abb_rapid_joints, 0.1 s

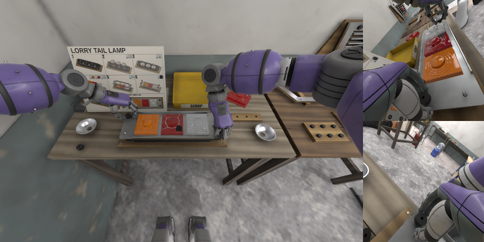R joints 99 29 -109 84 -69 97 38, 389 -154 60, 0 0 -100, -96 -27 0, 33, tips 15 23 124, 24 70 125, 7 71 125, -10 40 66. L joints 102 61 -113 91 123 -39 -59, 467 239 59, 0 0 -100, -37 93 0, 32, tips 15 -23 124, 24 -70 125, 6 -70 125, -10 -40 66. Torso joints 508. Base. Head 0 54. Camera 111 0 512, 58 0 -81, 0 -100 0
T_ROB_R: MoveAbsJ [99.4,28.6,-109.3,84.2,-69.4,97.0,37.9], vmax, fine, tool0;
T_ROB_R: g_MoveTo 32.7;
T_ROB_R: Set_thumb [15.0,22.8,124.5];
T_ROB_R: Set_index [23.8,70.4,125.4];
T_ROB_R: Set_middle [6.7,70.8,125.2];
T_ROB_R: Set_ring [-9.9,40.4,65.9];
T_ROB_L: MoveAbsJ [101.9,60.5,-113.3,91.3,122.8,-38.8,-59.1], vmax, fine, tool0;
T_ROB_L: g_MoveTo 32.3;
T_ROB_L: Set_thumb [14.5,-23.1,124.0];
T_ROB_L: Set_index [23.6,-70.4,124.9];
T_ROB_L: Set_middle [6.0,-70.4,125.2];
T_ROB_L: Set_ring [-9.9,-40.4,65.7];
Set_torso [507.6];
Set_base [0.0,0.0,0.0];
Set_head [-0.1,54.3];

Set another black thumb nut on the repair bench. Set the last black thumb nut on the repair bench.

T_ROB_R: MoveAbsJ [97.4,34.8,-105.8,83.4,-62.3,89.7,54.6], vmax, fine, tool0;
T_ROB_R: Set_thumb [15.1,22.6,124.5];
T_ROB_R: Set_index [23.8,70.2,125.2];
T_ROB_R: Set_ring [-9.9,40.4,66.0];
T_ROB_L: MoveAbsJ [96.3,53.6,-104.6,77.9,129.7,-60.0,-86.9], vmax, fine, tool0;
T_ROB_L: Set_thumb [14.6,-23.2,123.7];
T_ROB_L: Set_index [23.6,-69.7,125.6];
T_ROB_L: Set_middle [6.0,-70.5,125.2];
T_ROB_L: Set_ring [-9.9,-40.5,65.0];
Set_base [0.1,-0.1,0.0];
Set_head [0.0,54.2];
